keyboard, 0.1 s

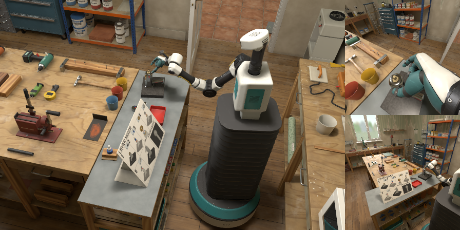R -101 1418 1829, -68 73 -10, -14 0 99, 47, tips 15 4 124, 15 90 125, 6 43 74, -10 41 66, -21 39 60. Base. Camera 1607, 2 72 70, 100 -2 0

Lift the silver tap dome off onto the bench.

> a3 f5 x1
